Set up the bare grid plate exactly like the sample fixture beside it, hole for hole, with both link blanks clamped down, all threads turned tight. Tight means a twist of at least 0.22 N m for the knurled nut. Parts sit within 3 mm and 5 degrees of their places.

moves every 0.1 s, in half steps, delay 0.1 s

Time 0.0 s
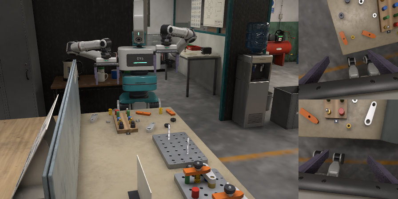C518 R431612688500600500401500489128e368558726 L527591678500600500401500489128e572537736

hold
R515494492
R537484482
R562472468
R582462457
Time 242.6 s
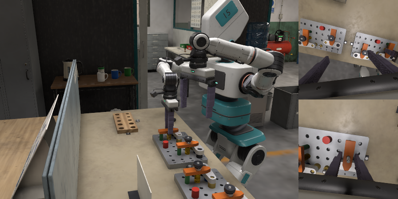C518 R524641558500600500478500598039e522572633 L544591494500600500444500583128e616546503

hold
R500484502
R500454502
R500436502
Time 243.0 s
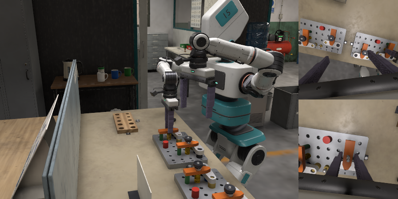C518 R524638558500600500478500598038e522571633 L544591494500600500444500583128e616546503

R497436504
R486456522500500500506
R471486554
R454510584
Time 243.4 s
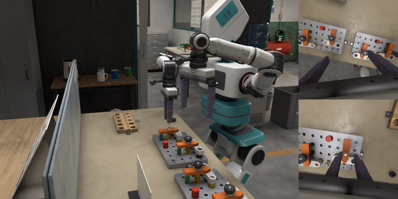C518 R522627562500600499478501598038e522565635 L545591494500600500444500583128e616546503

R443526602e453502600
R439534610e458510607
R441534612e466518608
R441534612
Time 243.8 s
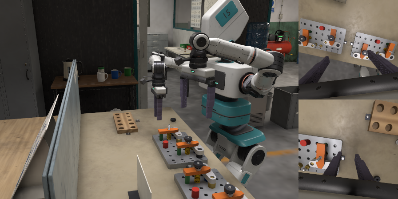C518 R510632584499600499478501598044e512566657 L544591494500600500444500583128e616546503

R439534612
R439534612
R439536612
R441536610
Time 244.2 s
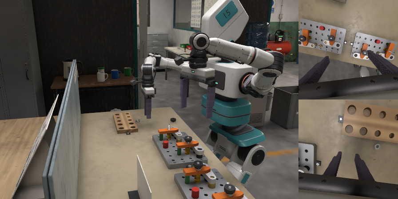C518 R496640609500600499478501598044e508571681 L544591494500600500444500583128e616546503

R442534608e515514583
R451534591
R466534561
R482528536
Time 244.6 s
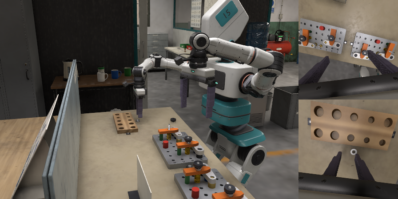C518 R485648630500600499478501598044e511576700 L544591494500600500444500583128e616546503

R492512513
hold
hold
R500500500
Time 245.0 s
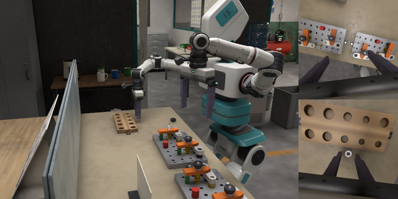C518 R483650633500600499478501598044e511577703 L544591494500600500444500583128e616546503

R500508500
R498522500
R498528500
R498526500
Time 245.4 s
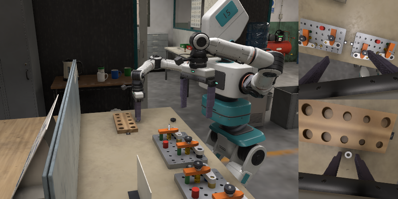C518 R483654633500600500478500598044e511578703 L544591494500600500444500583128e616546503

R500518500500500500460
R500508500500500500460
R500500500500500500460
hold
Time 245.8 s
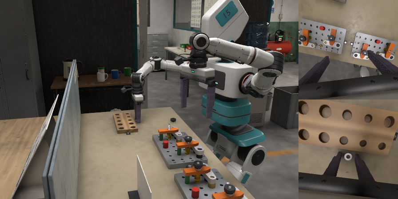C518 R483657633500600500478500598044e511580702 L544591494500600500444500583128e616546503

hold
R500500500500500500474
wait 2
R506490491
R512472478
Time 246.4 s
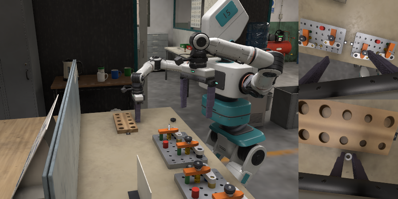C518 R483657633500600500478500598025e511580702 L544591494500600500444500583128e616546503

R526458452
R541456424
R552458403
R555460398e490472415
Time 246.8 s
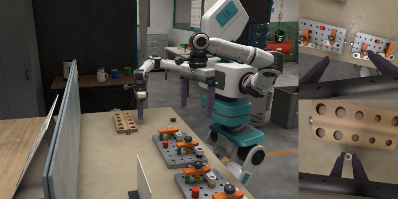C518 R488649623500600500478500598025e509577695 L544591494500600500444500583128e616546503

R557460398e495470408
R557460398
R556460396
R556460396
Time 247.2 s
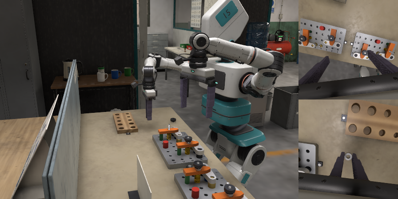C518 R501640600500600500478500598025e508571675 L544591494500600500444500583128e616546503

R556460396
R557460398
R555462400
R553464401
